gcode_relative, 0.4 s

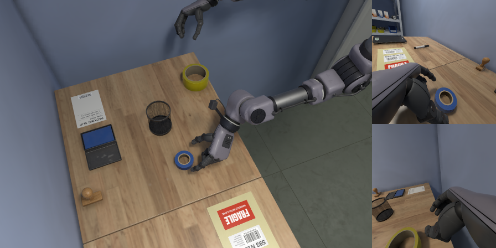R 403 -250 139, 36 57 -74, 86 -50 3, 33, tips 15 22 124, 23 71 125, 5 71 125, -13 71 122, -33 72 109. L 541 178 45, 62 -26 -74, -31 -95 7, 55, tips 15 1 124, 25 -94 126, 5 -43 74, -11 -40 66, -27 -37 59. Camera 719 578 925, -18 -50 -85, -94 35 -1

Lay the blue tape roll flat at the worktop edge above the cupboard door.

T1 G91 G1 X0.0 Y0.0 Z0.0 A0.0 B0.0 C0.0 S33.7
T2 G91 G1 X24.0 Y-10.1 Z-28.1 A0.0 B0.0 C0.0 S48.7
T2 M100 (thumb) 0.0 -3.6 0.1
T2 M100 (index) -0.2 3.2 0.1
T2 M100 (middle) 0.0 0.0 -1.6
T2 M100 (ring) 0.0 -0.5 0.3
T2 M100 (little) 0.0 0.0 0.8
